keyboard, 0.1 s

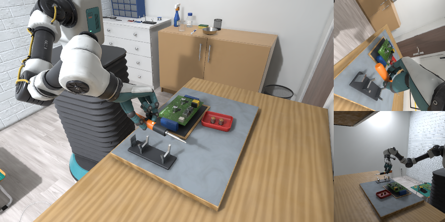R -59 350 449, 39 90 -17, 52 -6 85, 17, tips 16 30 126, 21 63 127, 4 61 125, -10 40 66, -21 39 60. Base. Camera 475, -1 58 82, 100 1 0

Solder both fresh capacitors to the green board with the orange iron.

> a5 r5 w17 i4 j2 x15
